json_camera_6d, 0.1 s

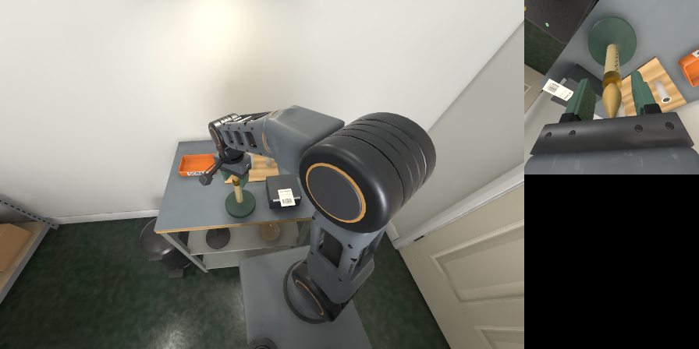R -85 11 601, 0 63 78, -89 -36 29, 52. Base. Camera 652, 0 -62 -78
{"arm": {"position": [-0.085, 0.011, 0.601], "rotation": [-0.465, 0.689, -0.556, -0.885, -0.360, 0.294], "gripper": 0.052}, "base": [0.000, 0.000, 0.000]}

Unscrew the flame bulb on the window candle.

{"arm": {"position": [-0.085, 0.011, 0.601], "rotation": [-0.810, 0.460, -0.365, -0.587, -0.633, 0.505], "gripper": 0.052}, "base": [0.000, 0.000, 0.000]}
